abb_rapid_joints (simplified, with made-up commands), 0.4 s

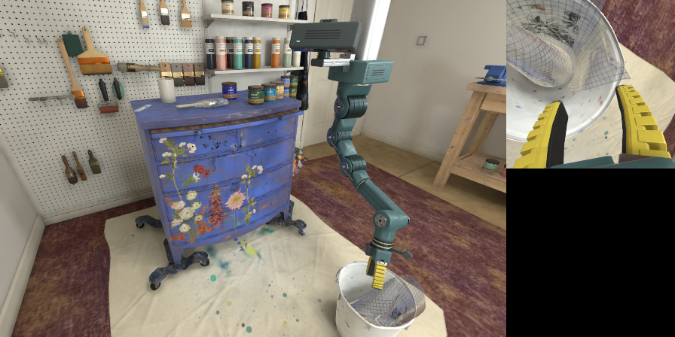R joints -76 -12 53 40 -14 -64 -53, 211 409 355, 28 24 -93, 66 65 37, 64. Torso joints 9. Base. Camera 880 661 1119, -45 -76 -47, -86 51 1
MoveAbsJ [-76.5,-12.4,53.4,39.6,-14.3,-63.8,-53.3], v10, fine, tool0;
g_MoveTo 64.5;
Set_torso [8.6];
Set_base [0.0,0.0,0.0];

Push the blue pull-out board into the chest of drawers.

MoveAbsJ [-76.4,-21.8,63.8,50.4,-15.3,-75.4,-39.9], v200, fine, tool0;
g_MoveTo 63.9;
Set_base [-0.1,0.0,0.0];
